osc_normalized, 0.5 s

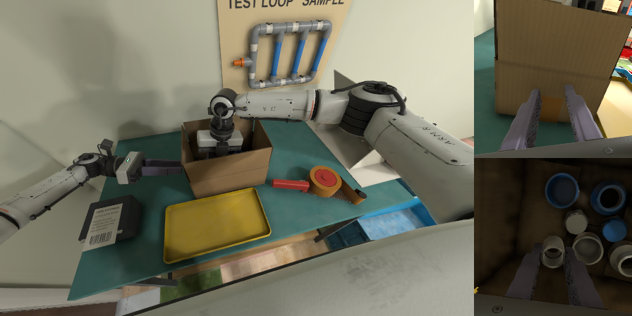R 481 -23 871, -6 20 -98, 1 -98 -21, 32. L 520 101 887, -7 -97 -24, -95 -1 32, 35. Base. Head -14 50. Camera 145 -19 1338, 62 -16 -77, -24 -97 0

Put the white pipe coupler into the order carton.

[0.000, 0.003, -0.121, 0.000, 0.000, 0.000, 1.00, 0.000, 0.000, 0.000, 0.000, 0.000, 0.000, 0.45, 0.000, 0.000, 0.000, 0.000, 0.000]
